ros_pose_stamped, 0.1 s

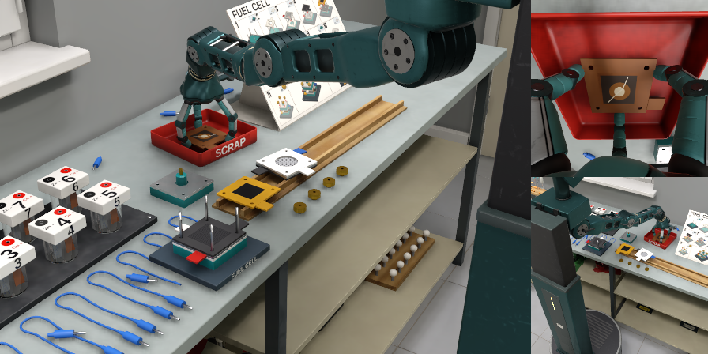R 693 -217 20, 0 0 -100, -80 60 0, 95, tips 0 -60 152, 50 29 152, -43 25 152. Base. Camera -341 933 744, 53 -70 -48, -80 -60 0
pose: {position: {x: 0.6930, y: -0.2172, z: 0.0200}, orientation: {x: 0.448, y: -0.894, z: 0.000, w: 0.002}}
gripper: {position: 0.0947}
thumb: {thumb_x: 0.0000, thumb_y: -0.0598, thumb_z: 0.1523}
index: {index_x: 0.0499, index_y: 0.0288, index_z: 0.1523}
middle: {middle_x: -0.0429, middle_y: 0.0247, middle_z: 0.1522}
base: {forward: 0.0000, left: 0.0000, turn_left: 0.000}

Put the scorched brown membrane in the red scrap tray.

pose: {position: {x: 0.6928, y: -0.2171, z: 0.0199}, orientation: {x: 0.448, y: -0.894, z: 0.000, w: 0.002}}
gripper: {position: 0.0959}
thumb: {thumb_x: 0.0000, thumb_y: -0.0604, thumb_z: 0.1523}
index: {index_x: 0.0507, index_y: 0.0287, index_z: 0.1523}
middle: {middle_x: -0.0437, middle_y: 0.0247, middle_z: 0.1522}
base: {forward: -0.0001, left: 0.0000, turn_left: 0.000}
